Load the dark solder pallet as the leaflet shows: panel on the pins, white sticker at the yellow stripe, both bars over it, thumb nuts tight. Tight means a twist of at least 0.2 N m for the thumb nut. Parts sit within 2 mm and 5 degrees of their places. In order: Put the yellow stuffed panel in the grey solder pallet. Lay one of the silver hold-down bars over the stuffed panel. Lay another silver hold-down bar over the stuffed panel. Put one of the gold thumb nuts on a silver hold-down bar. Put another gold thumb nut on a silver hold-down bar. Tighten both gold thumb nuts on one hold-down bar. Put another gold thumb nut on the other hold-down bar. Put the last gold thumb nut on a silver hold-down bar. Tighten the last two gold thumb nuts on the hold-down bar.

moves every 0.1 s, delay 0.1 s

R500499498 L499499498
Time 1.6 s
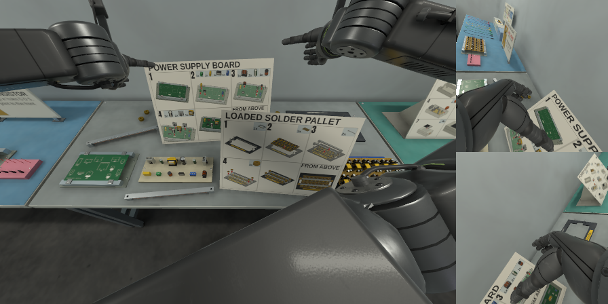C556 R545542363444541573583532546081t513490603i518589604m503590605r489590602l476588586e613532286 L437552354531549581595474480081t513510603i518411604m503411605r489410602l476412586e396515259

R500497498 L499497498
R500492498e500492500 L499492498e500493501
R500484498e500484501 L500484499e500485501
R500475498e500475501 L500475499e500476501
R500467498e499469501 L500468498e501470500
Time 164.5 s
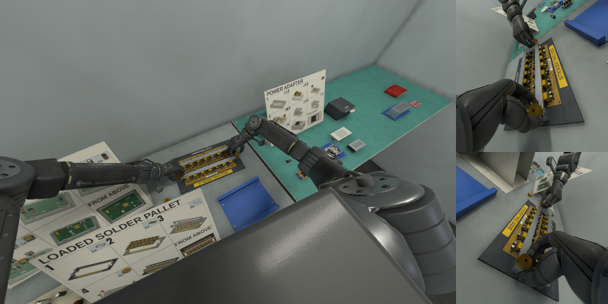C556 R509662358500600500404500473034t513516604i520562605m505563605r492534556l482533550e569602306 L440662325500600500435500424019t513477604i520445606m505446605r491465547l482465543e398560270

hold
R501499494 L499499499500500500500t499492498i499505499m500505499
R503499490t500502500i500498500m500498500 Lt500498500i500501500m499501500
R504499490t500508500i500492500m500492500 Lt501501500i500499500m499500500
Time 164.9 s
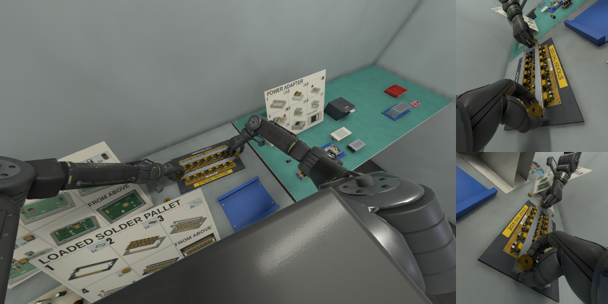C556 R509662358500600500404500473034t513516604i520562605m505562605r492534556l482533550e569602306 L440662325500600500435500424020t512477604i520444606m506445606r492464547l482465543e398560270

R503499493500501500500t500504500i500496500m500496500 L499499499500497500500t501502500i500499500m500499500
Rt500505499r500500499 L500500499500479500500t500502500i500498500m500498500
Rt501509498i499499499m500499499r500500497l500500498 L500500498500457500500t500503500i500498500m500498500
Rt501511497i499497499m500497499l501500498 L499500497500440500500t500506500i500494500m500494500r500500501l500500501e484541471
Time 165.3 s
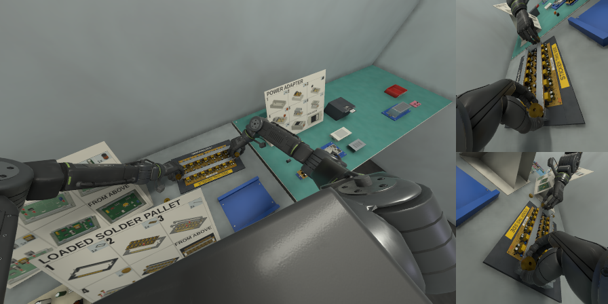C556 R510662356500600500404500473025t512521604i520558605m505558605r492534555l482533550e571602305 L440662326500600500442500419024t513479605i521442606m505443606r492464547l482465543e397561270

R499499498500504500500l501500498 L498499497500431500500t500505500i499496500r500502505l500501504
R499499498500521500500t501512497i500496499m500496499r500500498l501500498 L498498497501428500500t500503500r500501503e507544488
R500500498500542500500r500500498l500500498 L499498498501426500500r500502503l500501502
R501499498500559500500r500500498l500500498 L500499498501426501500r500502503l501502503e531537510
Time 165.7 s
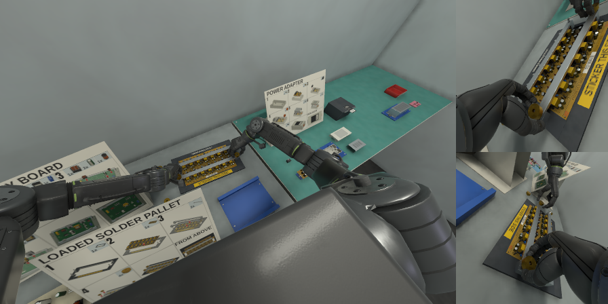C556 R510662356500600500401500483020t511523604i519556604m505555604r492534552l483533547e573603304 L440662325500600499509499400034t513484605i520438606m505438606r492465551l482466546e394573263

R500499497500568500500t503511497i500496499r500500498l500500498 L501499498500426501500l501501503e540524523
R499498497501571501500r500500498e512521459 L503501497499426501500t500499500r500500502e552496545
R498499497501571502500t505510498i499495499m500495499r500500498l500501498 L502500498500426501500r500500501e562470558
R498498497502572502500r500501498 L500498500500426502500r500499501l500500501e569460559
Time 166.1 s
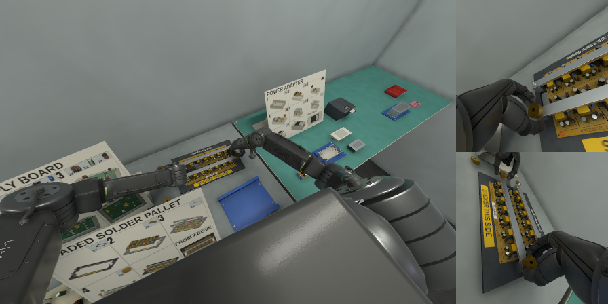C556 R511663356502600499413502550019t510524603i520556604m505556604r492534549l482533545e580606294 L441663325502600499576498435034t513484605i520438606m505438606r492467554l482468549e404581268

R498498498502573501500 L498495502500428503500e569464548
R498498498502574500500 L497494502500439503500r500499501e557477532
R498498498502574500500 L497495501501454502500e541487519
R498499498501571499500t505511497r499501499l500501499 L498496501501472501500e524494509
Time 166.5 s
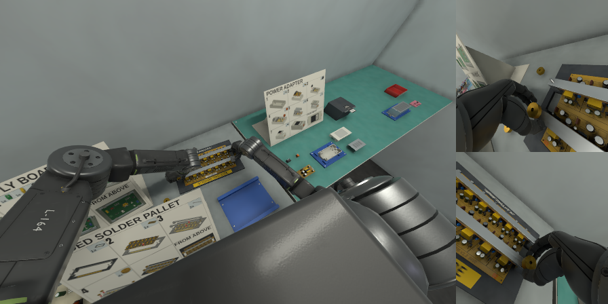C556 R509662356500600499471501596020t511523604i520556604m505555605r492535548l482534543e570618279 L440663325500600500600500502034t513484605i520438606m505438606r492466555l482468550e422571283

R498498499501568499500e414516478
R498498501501558499500e410508481
R498498502501546499500e415501484 L500499499
R497499501501530498500
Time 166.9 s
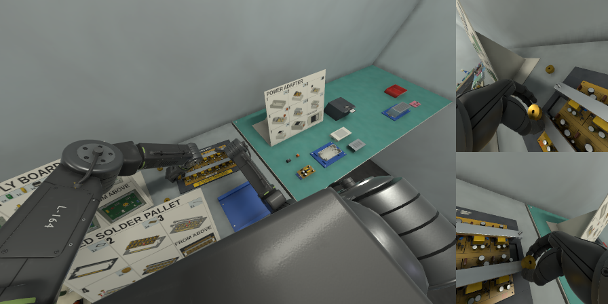C556 R510662356499600500533501595020t512523604i520556605m505555605r491536547l482535543e546625272 L440662326500600500598500519034t513484605i520438606m505438606r492466555l482468550e428569286

R498499499500517498500e462496496
hold
hold
hold
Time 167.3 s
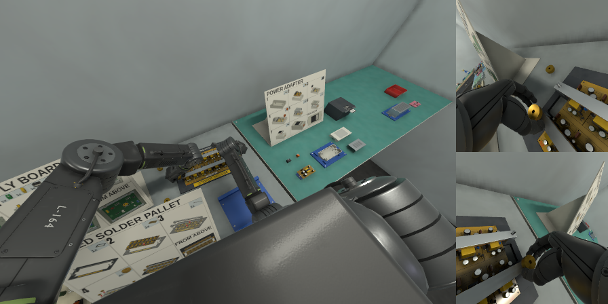C556 R510662357500600500556500583019t513524604i520557605m505556605r491536547l482535543e531624269 L440662326500600500598500519034t513484605i520438606m505438606r492466555l482468550e429569286

Rt503507498i499495499m500497498r500501500
Rt503505499i499496499m500498499 Lt500498500i500503500m500502500
Rt501502500i500498500m500499500 Lt500493500i500507500m500506500
Rt499500500i501500500m500500501r500499500 L500500499500501500500t500494500i500507500
R499499499500501500500t500499500i500501500m500501500 Lt500495499i500508499m500506499
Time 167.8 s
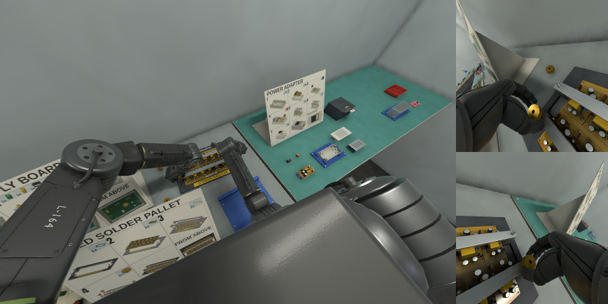C556 R510662357500600500557500582021t513523604i520557605m505556605r491536547l482535543e531624269 L440662326500600500598500519029t513481605i520441606m505440606r492466555l482468550e429569286

R499499499500500500500t500499500i500502500m500501500 Lt500499499i500503499
R500499499500485500500t501498500i499502500m500502500e521503502 Lt500494499i500503499
R500500499500464500500t500496500i500504500m500504500e546505501 L500499499t501489498i500505499m500504499r500500498l500499498
R501499499501445500500i500503500e575502507 L501499498500515500500t501485496i499506498m500505498l501500498e492499498
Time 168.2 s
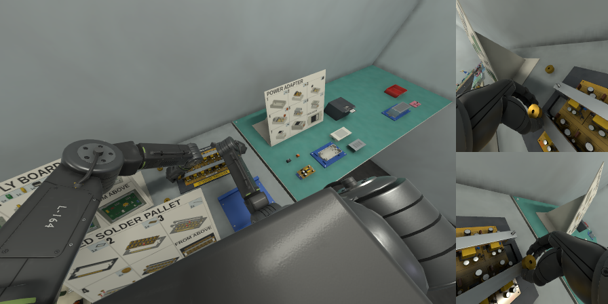C556 R510662357500600500555500584024t513522604i520559605m505558605r492535547l482535542e531624269 L440662326500600500598500518022t513480604i520446605m505445605r492466555l482468550e429569286

R501500497500434501500t500497500i500501500m500503500r500500501l500500501e589495516 L501499499500536500500r500500498l501500498
R501499496500429501500t500497500r500498502l500499503 L501499498500556500500t501486496i499507498m500506498r500500498l501500498e469491492
R501499496499427501500r500499505l500499505 L501499497500567500500r500500498e456497484
R501499497500427501500i500501500l500499504 L501499497500571500500r500500498l500500498e444506473
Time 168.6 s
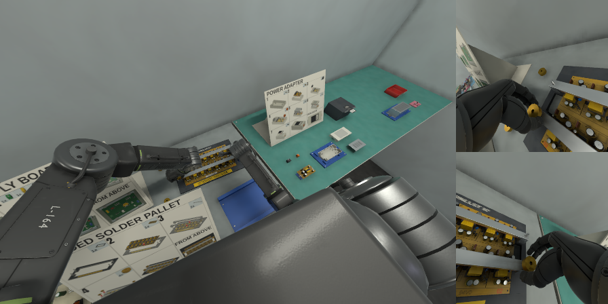C556 R509663357501600500496500600031t513518604i520562605m505562605r492535548l482534544e555624272 L440662326500600500600500491020t513478604i520446605m505445605r492466553l483467547e425567285

R502498498500427501500r500500503 L500499497500572499500t500487497r500500498l500500498e440511465
R503498499500428501500r500500502l500500501 L500499497501573499500e439513458
R504498501499428502500r500500502l500500501e526460553 L500499497501573499500r500500498l500500498e443512455
R504498502499428502500l500500501e503468550 L499499497501573500500e451507457
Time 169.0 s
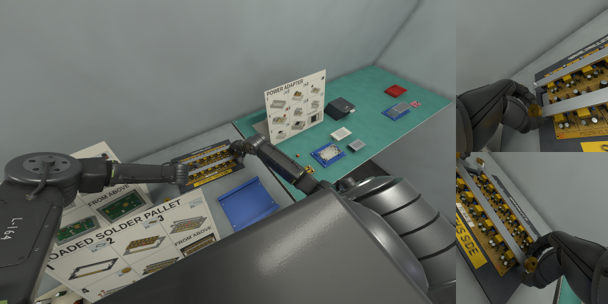C556 R509663356502600500427501568033t512517604i520562605m505562605r492534553l482533548e576613285 L441662326500600499566499425020t514478604i520446605m505445605r492466550l483467545e408569276

R503497503499429502500r500500502l501500501 L498499497502573500500
R501496501499437503500l501500501 L498499497502573499500r500499499l500499499e475486481
R499496500500450503500i501497500 L498499498502573499500
R498496499500468502500l500500501e482490523 L498498499501563499500
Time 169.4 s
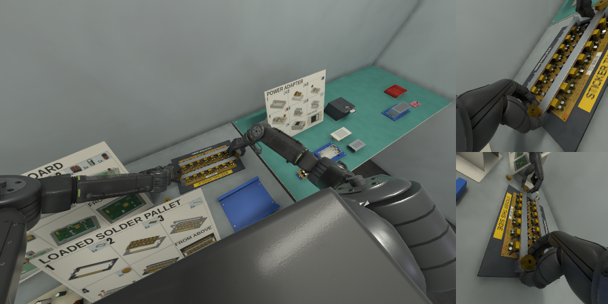C556 R510663357502600500400502509035t512517604i519565605m505562605r492534555l482533549e575605300 L441663325499600499505499400020t513478605i520446605m505445605r492466549l482467544e395569266

R499497498500483501500i501497500 L498498500501550499500r499499499l500499500
Ri500499500 L498498501500532499500
Ri500501500
Ri500501500
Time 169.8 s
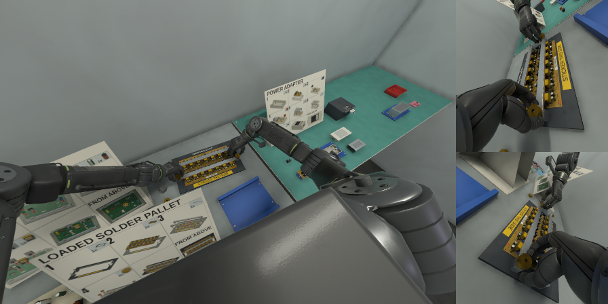C556 R510662357499600500404499473033t512517604i520562605m505562605r492534555l482533550e571602305 L441662325500600500440500420020t514478605i520446605m505445605r491465548l482466543e397561269

hold
hold
hold
R501499495 L499499499500501500500t499491498i499505499m500504499
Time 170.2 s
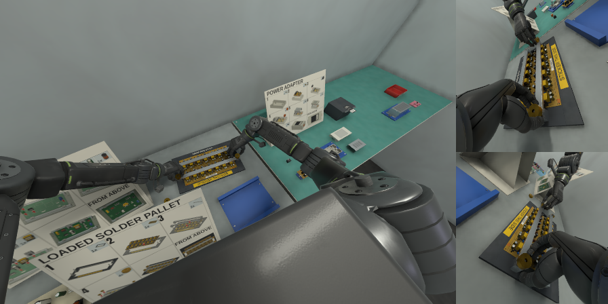C556 R510662357499600500404499473033t512517604i520563605m505562605r492534555l482533550e571602305 L440662326500600500435500424020t514478605i520446606m506445605r491465548l482465543e398560271

R503499491t500502500i500497500m500497500 Lt500498500i500501500m500501500
R503499490t500507500i500492500m500492500 Lt500501500i500499500m500499500
R502500493500501500500t500504500i500496500m500496500 L500499499500497500500t500501500i500499500m500499500
R501500496t500505499i499498499m500498499r500500499l500500499 L500500499500479500500t500502500i500498500m500498500
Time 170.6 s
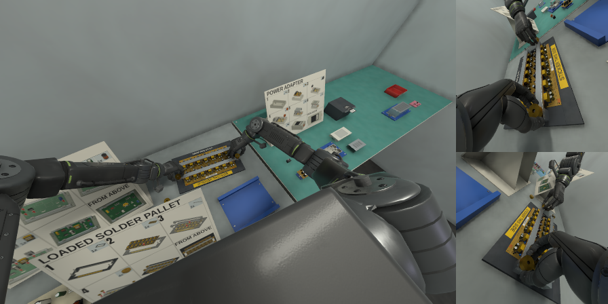C556 R510662355499600500404499473025t512520604i520558605m505557605r492534555l482533550e572602304 L440662326500600500435500424023t514479605i521444606m506444606r491465548l482465543e398560271

Rt501509498i499497499m500497498r500500497l500500498 L500500498500458500500t500502500i500498500m500497500
Rt501512497i499496499m500496498l501500498 L500500497500440500500t499506499i500493499m500494499r500500501l500500501e484542470
R499499498500504500500l501500498 L499499496500431500500r500500503l500501503
R500499498500521500500i500495499m500496499r500500498l501500498 L498498497500427500500t499502500m500497500r500501503l500501502e507545487
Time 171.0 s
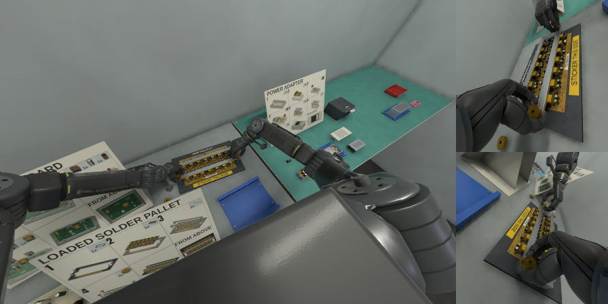C556 R511662354499600500404499474021t512522604i519556605m505556604r492534553l482533548e573602304 L441663326500600500462500407029t514482605i520441606m506441605r491465548l482465543e394566266

R500499498500542499500r500500498 L499498498501426501500r500501505l501501504
R501499498500559499500t502511497r500500498l500500498 L500499498501426501500e531537511
R501499497501568500500r500500498l500500498 L502500497500426501500r500501504l500501503e540524524
R500499497501571501500t504511498i499495499m500496499r500500498e511522457 L503501497500426501500r500500502e551496544
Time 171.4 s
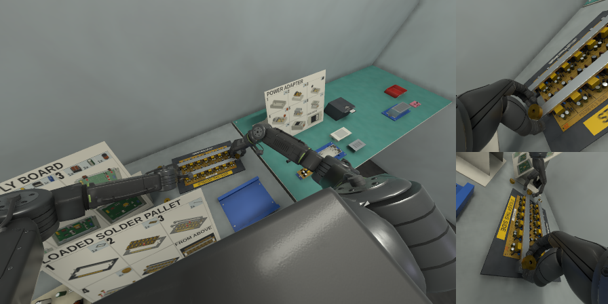C556 R511663354502600499401502515019t510524603i520556605m505555604r492534551l482533546e579604299 L440662326501600500546499411035t513485605i520437605m506438605r491466553l482467548e398579263

R499498497502571502500r500500498l500501498 L502500498500427501500l500500502e562470558
R498498498502572502500t505510498r500501498 L500498500500426502500r500500501e570460559
R499498498502573501500 L498495502500428503500e569464548
R499498498502574500500 L497494502500439503500e557477532
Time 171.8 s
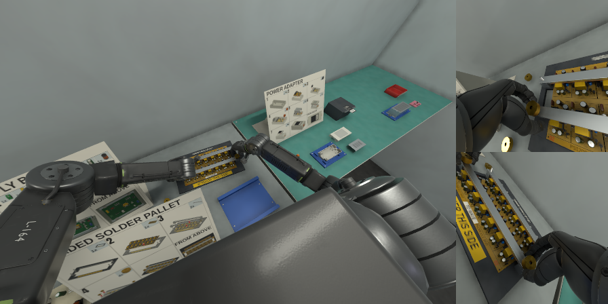C556 R510663354501600499437501578019t510523604i520555605m505555604r492534548l482534543e579611285 L441664325502600499595498469035t513485605i520437605m506438605r491466555l482467550e413576277

R499499498502574500500 L497495501500454502500e541488519
R498499498501571499500 L498496501500472501500e525495509
R498498499502568499500e412516477
R497498501501558499500t505511497r500501499l500501499e409508481
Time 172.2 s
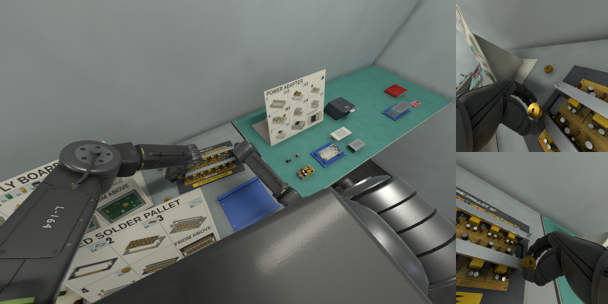C556 R511663354499600499508501600019t511523604i520556605m505555604r492534548l482534543e560623273 L440662326500600500599500517035t513485605i520437605m506438605r491466556l482467550e427569285

R497498502501546499500e414501484
R497499501500530499500
R498499500500517499500e461496496
hold
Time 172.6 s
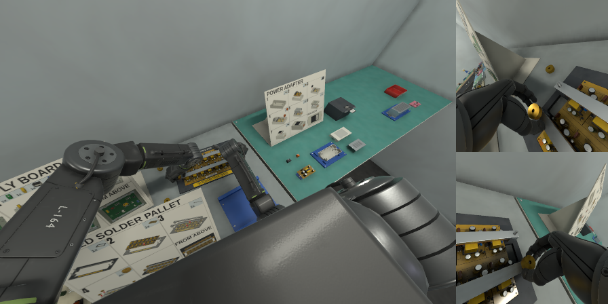C556 R511663355499600500553501585019t512523604i520556605m505555604r492535547l482535542e536625267 L440662326500600500598500520035t513485605i520437605m506438605r491466556l482467550e429569286

hold
hold
hold
Rt504509498r499501500 L499500498t500498500m500502500
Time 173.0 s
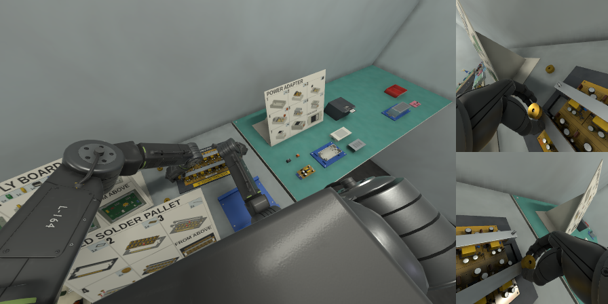C556 R510662355500600500556500583019t512524604i520556605m505555604r492535547l482535542e531624267 L440662326500600500598500520035t513485605i520437605m506438605r491466556l482467550e429569286

R499499499500501500500t502504499i499497499m500498499 L498500498500501500500t500492500i499506501m500507500
Rt500499500i500501500m500501500r500499500 Lt500489500i499511501m500506500
R499499499500498500500r501499500 Lt500495500i500510500m500506500
R500499499500479500500t500498500i500502500m500502500e530504502 L499499499t500500499m500505500
R500499498500458500500t500498500i500502500m500502500e555505502 L499499499500504500500t500494498i500502499m500502499
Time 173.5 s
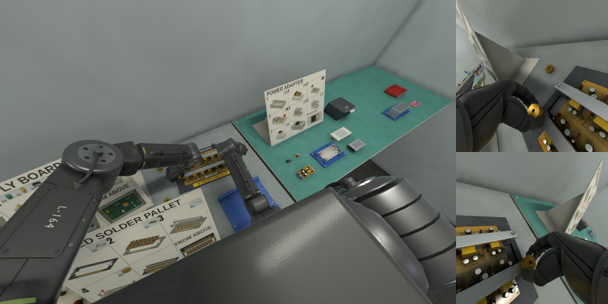C556 R510662355500600500557500582022t512522604i520558605m505556605r492535547l482535542e530624267 L440662326500600500598500519022t513479605i520445606m506444606r491466556l482467550e429569286

R500499498501440500500t500496500i500504500m500504500e584500511 L500499499500522500500t501488497i499503498m499503498r500500498l500500498e487499496
R501500497500431500500t500495500m500504500r500499501l500498502e593492519 L501499499500543500500t501483496i499505498m499503498l501500498
R501500496500428500500r499499505l500498505 L501499498500560500500m500504498r500500497e464493489
R501499496500427501500i500501500r499499504l500499503 L501499497500568500500l501499498e452499480
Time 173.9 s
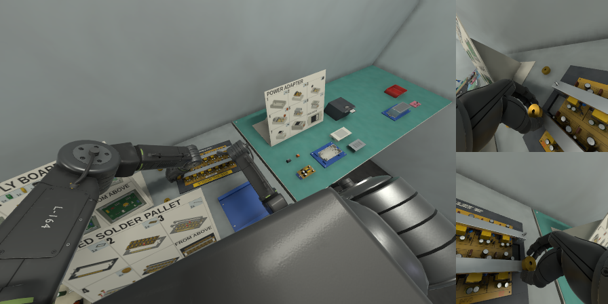C556 R510662355501600500519500598028t512519604i520561605m505560605r492535547l482535542e550625269 L440662326500600499600500509021t513479605i520446605m505446605r491466555l482467549e426569285

R501499497500427501500l501499505 L500499497500571499500t501487496r500500498l501500498e443507471
R502498498499427501500r500500504 L500499497501573499500i499507498r500500498l500500498e440511463
R503498499499428501500 L500499497501573499500r500500498l500500498e440513456
R504498501499428502500 L500499497502574499500e445511454
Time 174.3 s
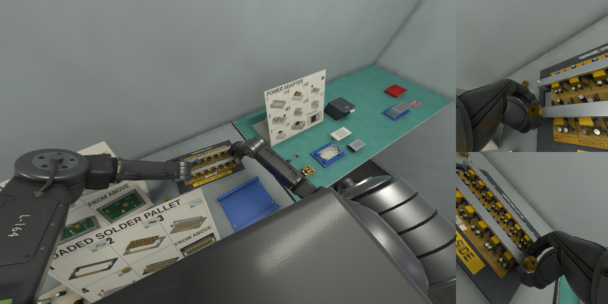C556 R509663355502600500437501577033t512516604i520562605m505562605r492534552l482533548e574616281 L440663326500600499576499435020t514477604i520445605m505445605r492466552l483467547e411569278

R504497502499429502500r500500502l500500501e499470550 L499498497502574499500t499488497r500500498l500500498e454502461
R503497502499430503500r500500501 L499498497502574499500e465493470
R501496500499441503500m500501501 L498498497502574499500
R499496499500455503500 L498498498501571499500r500499498l500499499
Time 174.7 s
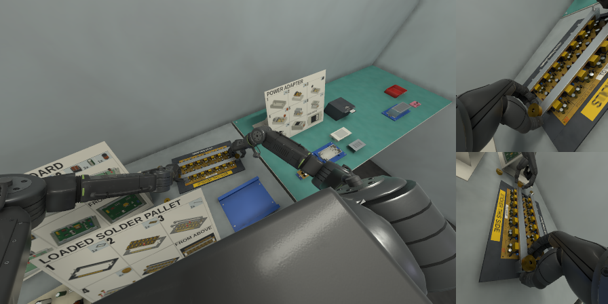C556 R511663355502600500401502513035t512516604i519565605m505562605r492534555l482533550e578605297 L440663325500600499509499400020t513477604i520445605m505445605r492466549l482467544e396570266

R498496499500473502500i501497500e484492520 L499498499501559499500
L500498500501545499500
L500498500500527500500
Ri500501500 L500498500500514500500
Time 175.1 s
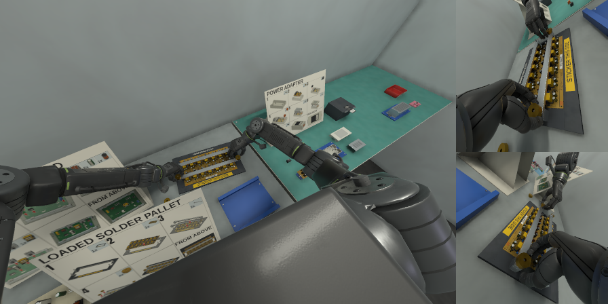C556 R510662355499600500403499474034t512516604i520562605m505563606r492534555l482533550e573603304 L440663325500600500445500416020t512477604i520445605m505445605r492466548l482466543e396562269

Lt501488497i499506499r500499499l500499499
Lt501489497m500503499
Lt500491498i499505499
Lr500499500
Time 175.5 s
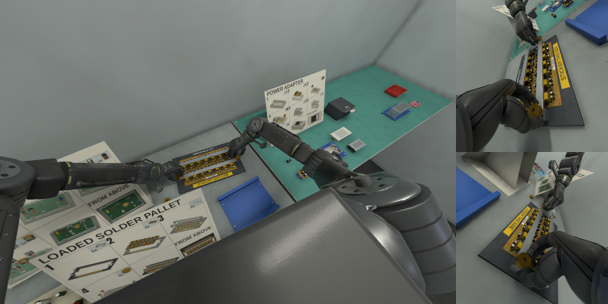C556 R510662355499600500404499473034t512516604i520563605m505563606r492534555l482533550e573602304 L440662326500600500435500424020t513478604i520445606m505445605r492465547l481465543e398560271

hold
hold
R501500499
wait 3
R502499493 L500499499500501500500t500493499i499504499m500502500
R504499488t501502501i500497500m500496500 Lt500497500i500501500m500501500
R504499487t501507501i500491500m500491500 Lt500501500i500499500m500499500
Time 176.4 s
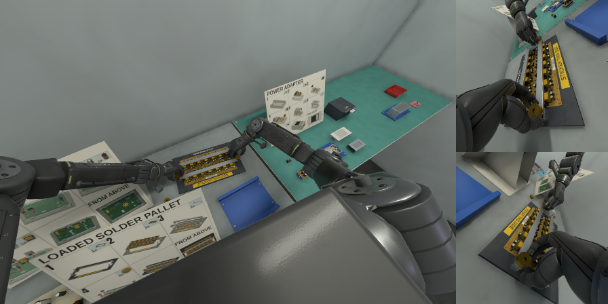C556 R510662355499600500404499473034t512516604i520563605m505563606r492534555l482533550e573602304 L440662326500600500435500424020t513478605i520445606m506445605r492464547l481465542e398560271

R503499491500501500500t500511500i500489500m500494499 L500499499500497500500i500499500m500498500
Rt500505500i500494500m500494500 L500500498500479500500t500502500i500498500m500498500
Rt500501499i499499499m500498499 L500500498500458500500t500502500i500497500m500497500e484527477
Rt502506498i499497498m500495498r500500499l500500499 L500500497500440500500t500505500i500493500m500494500r500501501l500501501e484539472
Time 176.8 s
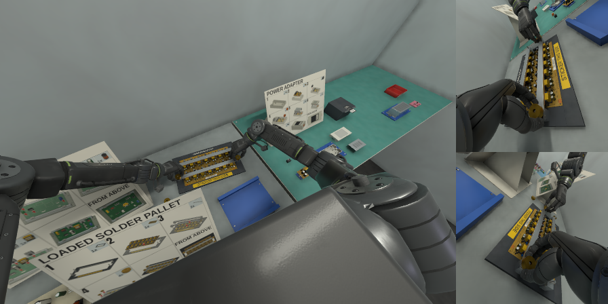C556 R511662352500600500404500473021t512522605i521555606m505556605r492534555l482533550e575602302 L440662326500600500436500423024t513480605i520444606m506444605r492464547l481465542e397561270

R500500499500503500500t502511497i499494498m500494497r500500498l500500498 L499499497500431500500m500495500r500502503
R501500499500521500500t502513497m500493498r500500497l501500498 L499498497501427500500t500502500r500501505l501502504e507543489
R502499499500542499500t502509498i499496499m500495498l501500498 L500498497501426501500i500499500r500501503
R502499498500559500500r500500498l501500498 L501499498501426501500r500500502l501501505e530536510
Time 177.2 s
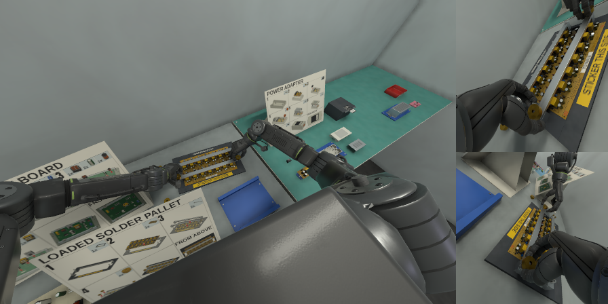C556 R512663352500600500402500478020t512522604i520555605m506555605r492534553l482533549e576603302 L440662326501600499499499400035t513485605i520437606m506438605r492466550l482466544e394572263

R502499498501568500500t502509498i499495499r500500498 L502500498500426501500r500500502e539528520
R501499497501570501500t502510498i499493499m499493498r500500498l500500498e509522456 L503501498499427501500l500500503e550500541
R500499497502571502500t502510497i498492498m499492497r500500498l500500498 L503500498499427501500r500500502e561474555
R499499498502572502500i498492498r500500498 L501498500500426502500e569461558
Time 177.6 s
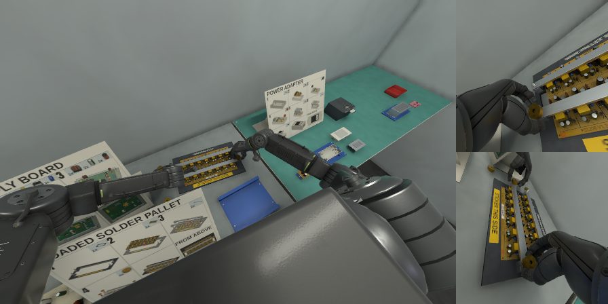C556 R512663352502600499409502542020t512524604i521556605m505557605r492533551l483533546e584605292 L440663326502600499570498429035t513484605i520437606m506438605r492466553l482467549e404581268

R500499498502573501500m500492498r500501498l500501498 L499496501500428503500r500500502e569465548
R500498499501574500500t503511497 L497494501501439503500e556476532
R500499498501574499500 L497495501501454502500e541487519
R499499498501571499500 L498496501500472501500
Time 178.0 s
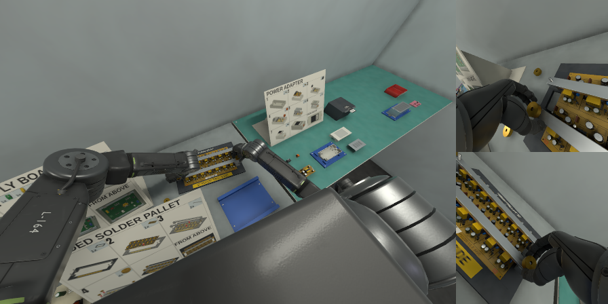C556 R511663352500600499453501588019t512523604i520555605m505555605r492534549l482533544e572619275 L440663325501600499599499487035t513484605i520437606m506438605r492466555l482467550e422571283

R499498498501568499500i499494498m500494498r500501499l500501499e413517478 Lt502499499
R499498500501558499500e410509481
R498498501501546499500e415501486 L500499499
R498499501500530499500e436497491
